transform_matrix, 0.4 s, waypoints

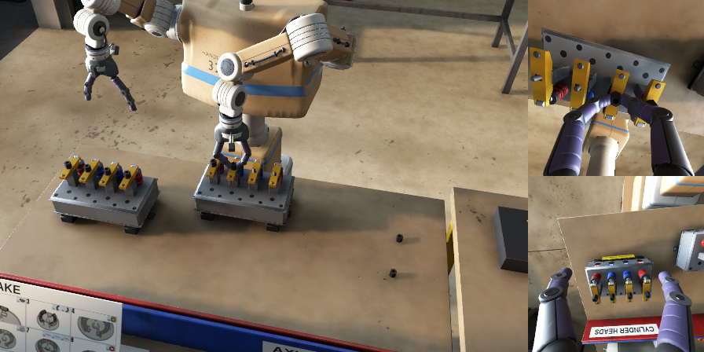R 324 -307 298, 0 0 -100, 0 100 0, 126, tips 0 -74 146, 0 74 147. L 331 72 178, 0 0 -100, 41 -91 0, 8, tips 0 12 144, 0 -13 145. Base. Camera 1322 510 1142, -69 -24 -68, -34 94 1
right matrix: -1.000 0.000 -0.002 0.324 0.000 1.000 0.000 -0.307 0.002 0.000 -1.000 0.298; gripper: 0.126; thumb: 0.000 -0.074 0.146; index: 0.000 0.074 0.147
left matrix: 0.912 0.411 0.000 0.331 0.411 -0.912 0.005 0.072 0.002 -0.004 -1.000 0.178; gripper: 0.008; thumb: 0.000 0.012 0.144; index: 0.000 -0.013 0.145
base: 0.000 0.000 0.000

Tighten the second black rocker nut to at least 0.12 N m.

right matrix: -1.000 -0.001 -0.001 0.324 -0.001 1.000 -0.001 -0.307 0.001 -0.001 -1.000 0.298
left matrix: 0.934 0.357 0.003 0.330 0.357 -0.934 -0.001 0.071 0.003 0.002 -1.000 0.178; gripper: 0.000; thumb: 0.000 -0.027 0.115; index: 0.000 0.039 0.096
